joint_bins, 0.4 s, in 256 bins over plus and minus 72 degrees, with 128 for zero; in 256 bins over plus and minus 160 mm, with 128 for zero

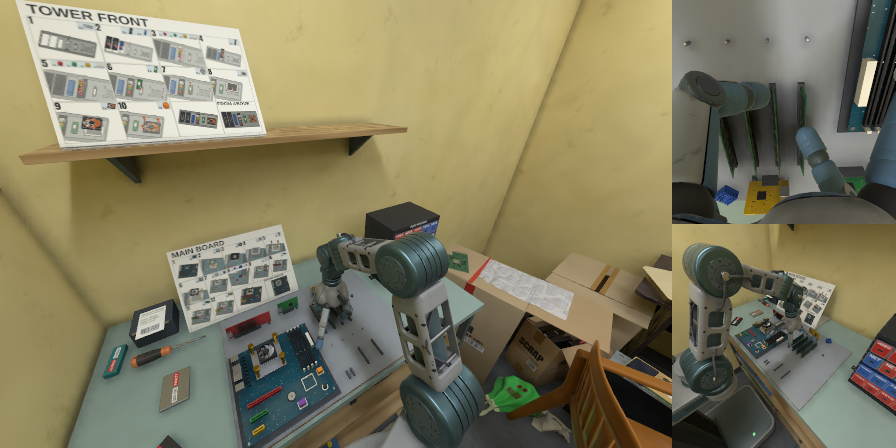R joints 74 -78 19 106 -1 54 -39, 482 -130 91, 1 1 -100, 73 69 1, 39, tips 0 -29 157, 122 0 140, 0 29 157, -120 0 141. Torso joints 591. Base. Camera 19 118 740, 76 -44 -48, -50 -87 0

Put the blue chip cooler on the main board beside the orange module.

125 147 141 108 124 134 185 62 128 128 128 128 128 128 128 128 128 128 128 128 127 128 128 128
